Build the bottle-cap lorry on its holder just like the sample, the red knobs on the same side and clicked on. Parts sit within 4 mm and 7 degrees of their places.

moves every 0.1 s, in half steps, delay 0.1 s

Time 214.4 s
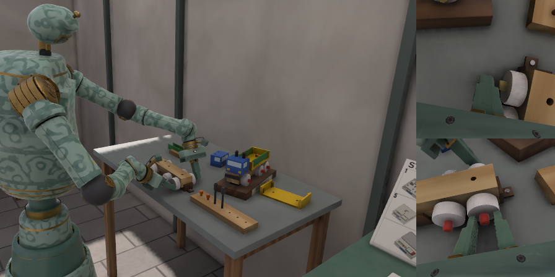C518 R469663577564556553564499423026e426620478 L494663601527591468424500435000e411599635

hold
R497502499
hold
hold
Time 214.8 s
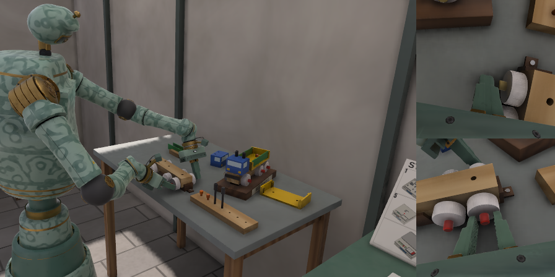C518 R468664577564556553564499423026e426620478 L494663601527591468424500435000e411599635

hold
R490484494 L504490503
R482466482 L507472505
R481450456495500504500 L507444505
R484444432488498512500 L502424504501504502510
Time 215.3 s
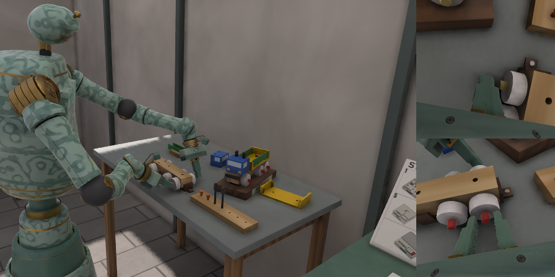C518 R466660575564556553564499423026e426619475 L495661601527591468424500436000e412598636

R493444410481496520500 L489420505506522504507
R503446396477496527500 L475430508512542507519
R505448388475496530500 L469442509516552510500
R504448386471496532500 L468452507518556509540
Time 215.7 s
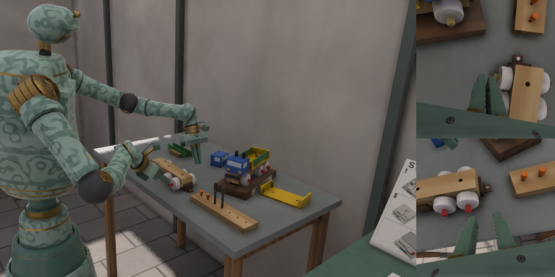C518 R465648558555569547565499424026e430608461 L493645602520593469415501447012e413591640

R503448387469496533500 L468460507520558508524
R503446387468496536500 L470462508521560506525
R502444386468496536500 L471462510521560503500
R503442383468496536500 L472460511521558501524e511466504
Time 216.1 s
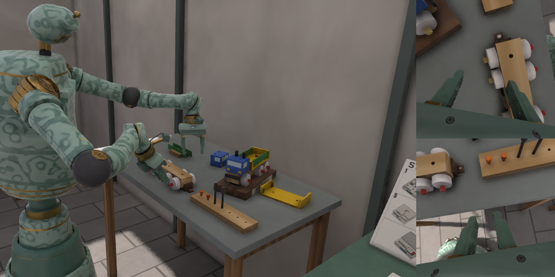C518 R466637534537588532567498426026e434588446 L487636604504597476401501485077e416585639

R503442383469496533500 L472460511521558501500
R503442387469496533500 L475460512521558498509
R503446394472498529500 L476460510518554496500
R504452404477498525500 L478464509515546495500
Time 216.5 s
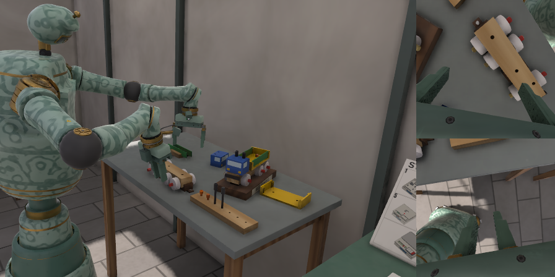C518 R467625511514598512570499428026e431573438 L482627606498600491404500527110e418579641

R502462428484498517500 L482472509512536497500
R501476453488498512500 L487482506508524498500
R501488475 L493492504
L498498501502504499500
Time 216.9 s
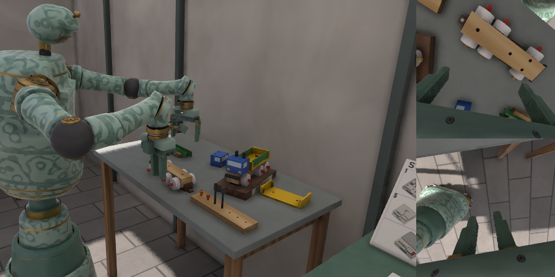C518 R467617495501600500571499429026e429567434 L478621608500600500414500551110e417576644

hold
L497500499500500500500
hold
hold
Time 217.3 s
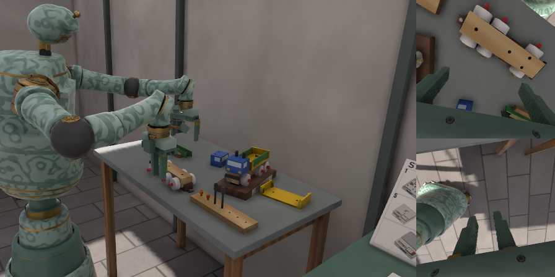C518 R467616494500600499571499429026e429566434 L478620608500600501415500553110e417576644

L500502500 B501500500
B503499500
R500502500 B506498500
B509498500
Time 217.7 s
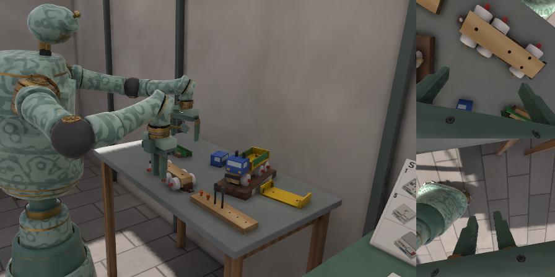C518 R468616494500600499571499429026e429566434 L479620608500600501415500553110e418576644

B511497500
B513496500
B515495500
B518495499
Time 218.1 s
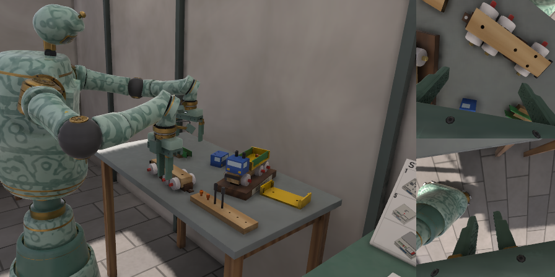C518 R473616494500600499571499429026e434566434 L483620608500600501415500553110e422576644

B520494500
B522494500
B523493500
B524493500
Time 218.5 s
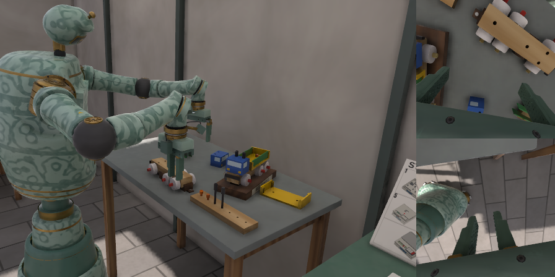C518 R481616494500600499571499429026e442566434 L492620608500600501415500553110e431576644

B525492500
B527492500
B528492500
B528492500
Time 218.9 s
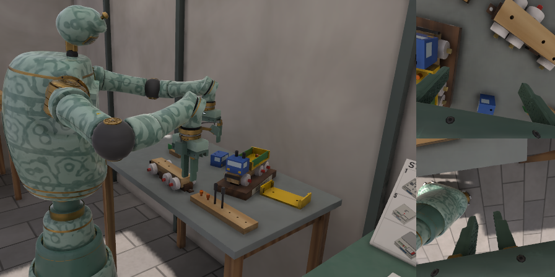C518 R492616493500600499571499429026e453566434 L503620607500600501415500553110e442576644

B528491499
B528491499
B528492500
B528492500
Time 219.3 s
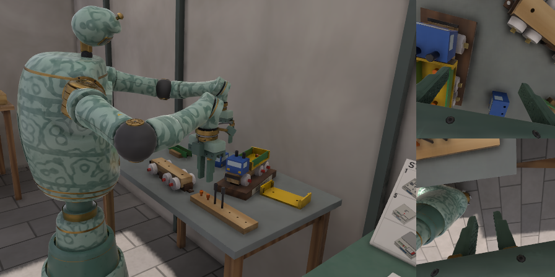C518 R504616493500600499571499429026e465566433 L515620607500600501415500553110e454576643

B527492500
B526492500
B525493500
B523493500
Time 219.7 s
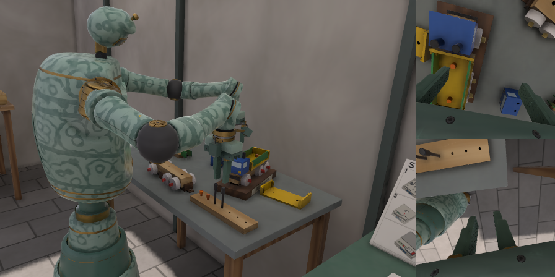C518 R516616493500600499571499429026e477566433 L527620606500600501415499553110e466576643

B521493500
B520494500
B519495500
B516495500
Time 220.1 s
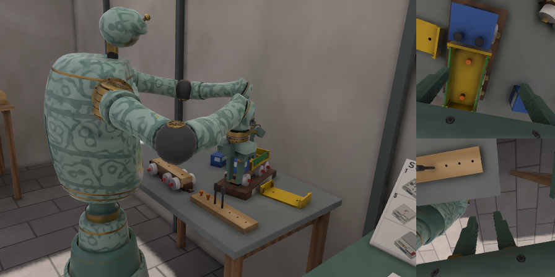C518 R525616492500600499571499429026e486566433 L536620606500600501415499553110e475576642

B514496500
B512497500
B509497500
B506498500
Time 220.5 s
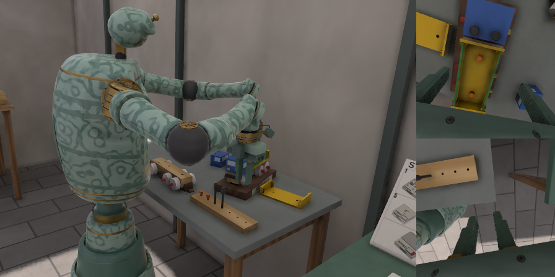C518 R532616492500600499571499429026e493566433 L543620606500600501415499553110e482576642

B504499500
hold
hold
hold
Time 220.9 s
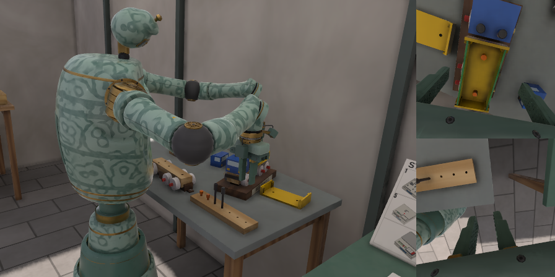C518 R534616492500600499571499429026e495566432 L545620606500600501415499553110e484576642

L502522499
L505542497
L506550495
L505542497
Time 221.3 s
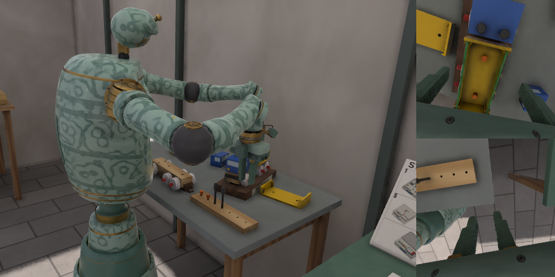C518 R534616492500600499571499429026e495566432 L545625606500600500415499553110e484578641

L502526499
hold
hold
hold
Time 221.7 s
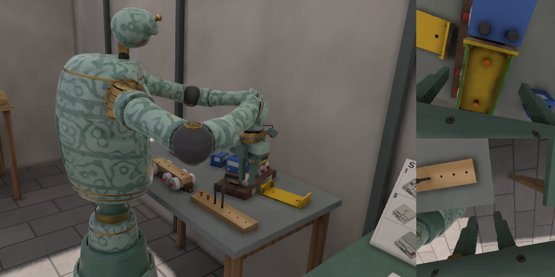C518 R534616492500600499571499429026e495566432 L546630605500600501415499553110e483581640

L499520498
L497540499
L497550499
L498546501
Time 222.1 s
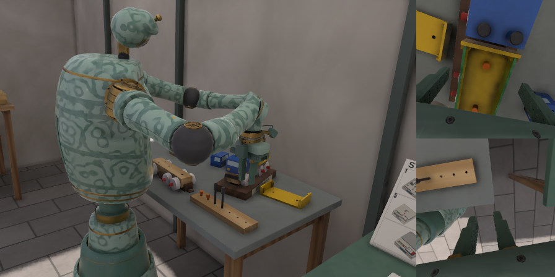C518 R534616492500600499571499429026e495566432 L546635605500600501415499553110e483583639

L500544500
L500542500
L500538500
L498534501
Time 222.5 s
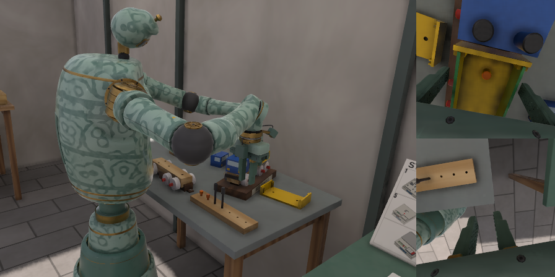C518 R534616492500600499571499429026e495566432 L546644605499600501415499553110e482588637

L497522499
hold
hold
L500500500498500501460
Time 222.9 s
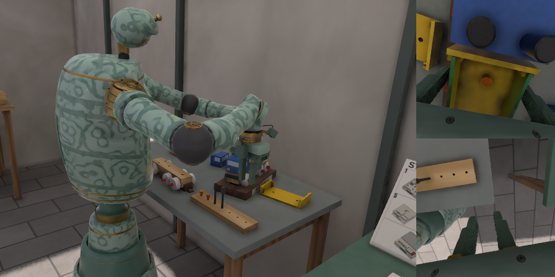C518 R534616492500600499571499429026e495566432 L546648605500600501415499553110e481590636

L500500500498500501460
L500500500500500500460
L498500501499500498490
L498500501499500498490
L498500501500500500490
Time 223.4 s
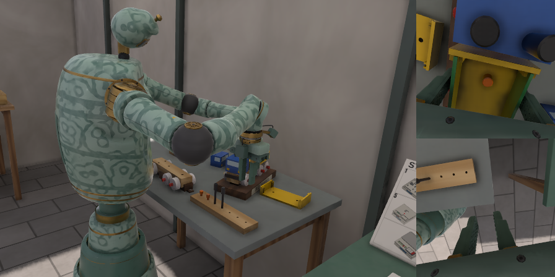C518 R534616492500600499571499429026e495566432 L546648605499600500415499553092e481590636

hold
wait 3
L497502504500504500500
L494502505500508500500
L490502512500514500500
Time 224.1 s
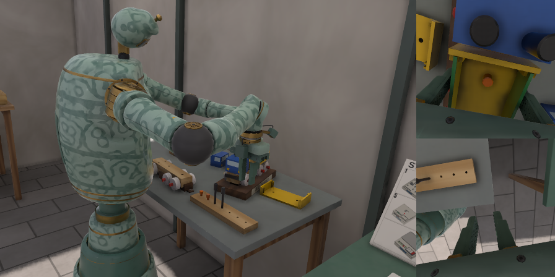C518 R534616492500600499571499429026e495566432 L546648605499600500416499554092e481590636

L486502518500520500500
L488502521500524500500
L488502521500524500500
L490502521500524500500
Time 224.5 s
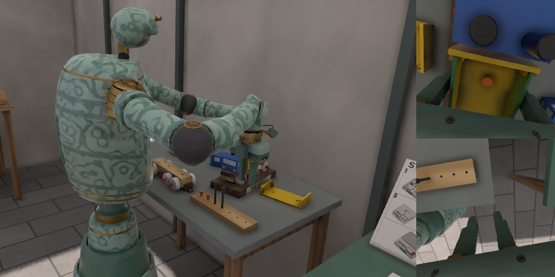C518 R534616492500600499571499429026e495566432 L543648608499600500423500563092e479591639

L490502521500524500500
L489502519502524499500
L487502520502522499500
L487502520500522500500
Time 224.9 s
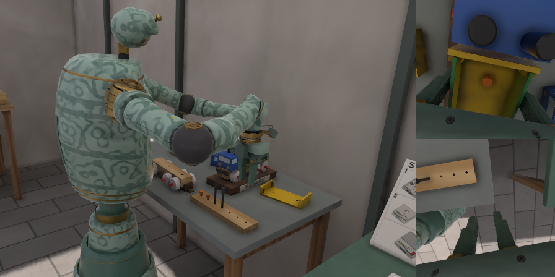C518 R534616492500600499571499429026e495566432 L541648612499600500432500574092e477592643

L488502521500524500500
L489502519500524500500
L490502516500520500500
L493502512500516500500
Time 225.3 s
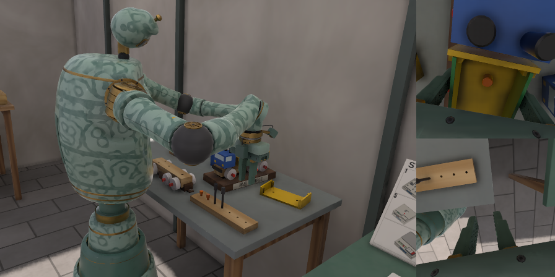C518 R534616492500600499571499429026e495566432 L539648616499600500444500583092e475592647

L495502509500512500500
hold
L499502503500504500516
hold
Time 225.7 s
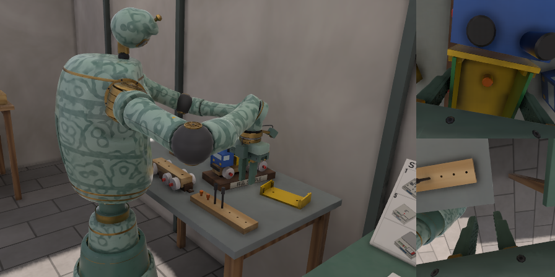C518 R534616492500600499571499429026e495566432 L538648617499600500448500585092e474592648

hold
L499500498
hold
hold
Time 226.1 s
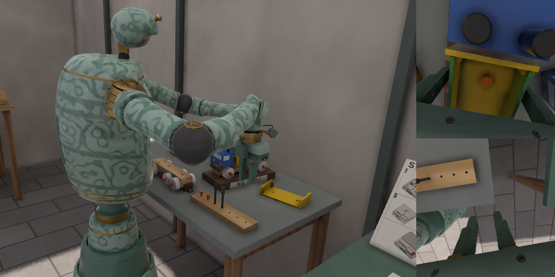C518 R534616492500600499571499429026e495566432 L538648618499600500449500586108e474592648

hold
L498480501
L498458501
L493430508501498497500
L481420520502492499500
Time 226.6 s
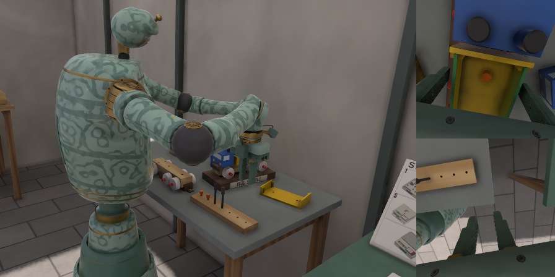C518 R534616492500600499571499429026e495566432 L538644618499600500449500586108e474590650

L455440549500476500500
L430472575498458501486
L415496591499448503500
L412506592501442502483
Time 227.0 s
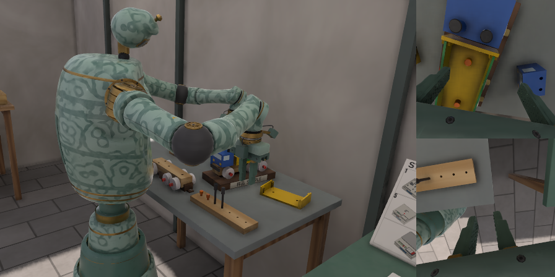C518 R534616492500600499571499429026e495566432 L530632626501600500436500577095e467584662

L411514591499438503500
L411518591499438503485
L412520592499436503500
L412522592501436502485
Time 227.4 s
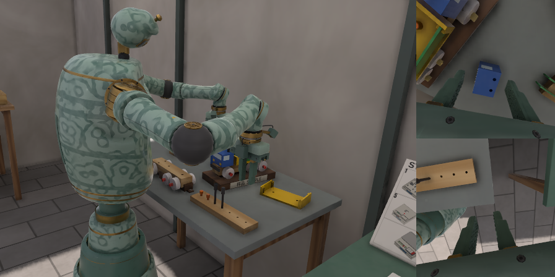C518 R534616492500600499571499429026e495566432 L512633645500600500410500544063e447581677

L413524590501436502500
L414526589498436501485
L414526589498438501500
L414526589501438502487
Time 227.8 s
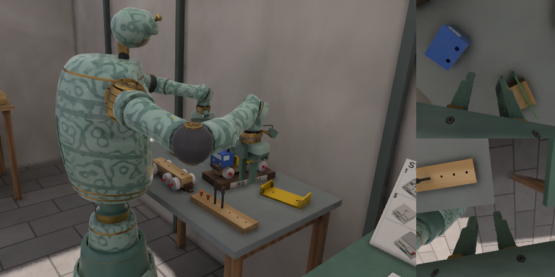C518 R534616492500600499571499429026e495566432 L494638663500600500400500498033e426576685

L414526589501440502500
L416526588500444500500
L421524584500450500500
L430520575500458500500
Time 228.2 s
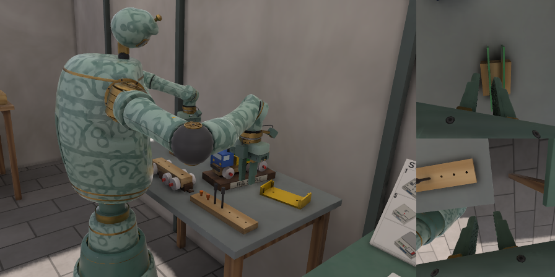C518 R534616492500600499571499429026e495566432 L476643681500600500410500456020e407567687

L447512555500470500500
L465508537500482500500
L482506518501492502500
hold
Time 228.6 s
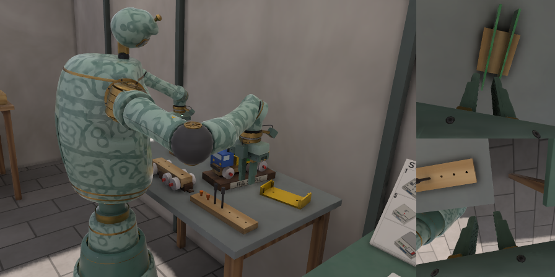C518 R534616492500600499571499429026e495566432 L464645693500600500423500437020e399561687

hold
L501500497500500500500
hold
L501502497
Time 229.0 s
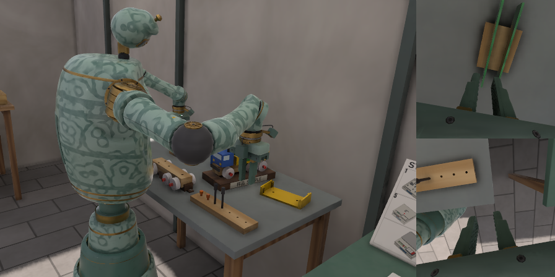C518 R534616492500600499571499429026e495566432 L463646694499600500423500436020e399561686

L508514489
L517530480
L523542471
L525546465
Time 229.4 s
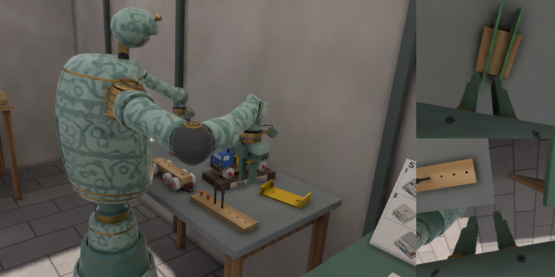C518 R534616492500600499571499429026e495566432 L465648692499600500423500436020e401563687

L518542473499498498500
L509536487
L503532496
L499528498
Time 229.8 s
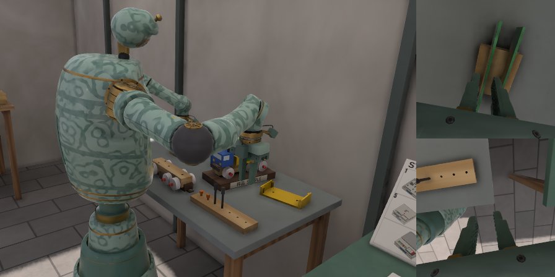C518 R534616492500600499571499429026e495566432 L469657687500600500424500435020e406569687

L499516498
hold
hold
L500502500500500500480
